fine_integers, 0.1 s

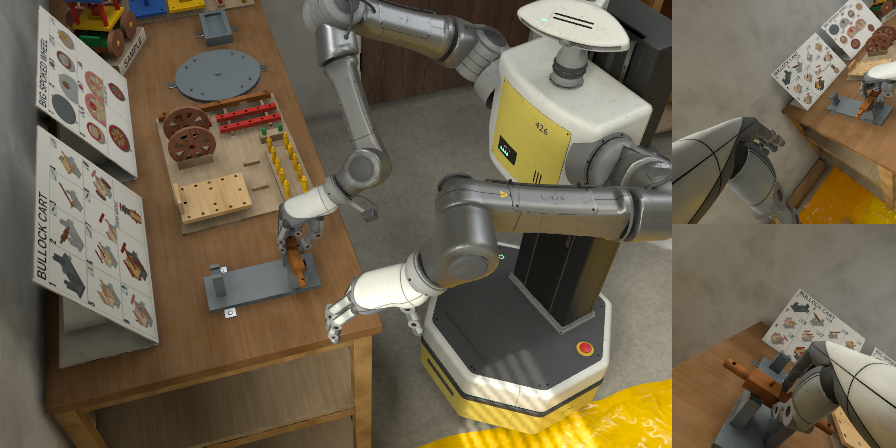R 676 -37 89, 28 -5 -96, 93 -24 28, 6, tips 16 35 134, 17 66 135, 7 48 68, -11 47 60. L 688 321 293, 0 0 -100, -86 52 0, 104, tips 9 10 133, 25 -112 135, 7 -113 135, -11 -113 131. Base. Camera 996 826 1174, -29 -60 -74, -88 47 -3
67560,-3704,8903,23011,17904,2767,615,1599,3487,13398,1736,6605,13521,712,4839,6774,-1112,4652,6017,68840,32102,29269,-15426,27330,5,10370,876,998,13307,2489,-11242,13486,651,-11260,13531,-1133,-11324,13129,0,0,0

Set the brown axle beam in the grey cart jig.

67372,-3586,8805,23010,17925,2619,0,2074,7350,11526,2403,2902,11520,709,4841,6765,-1109,4571,6085,68836,32106,29271,-15427,27327,21,10370,876,995,13308,2490,-11244,13485,651,-11259,13531,-1133,-11324,13129,-8,11,5
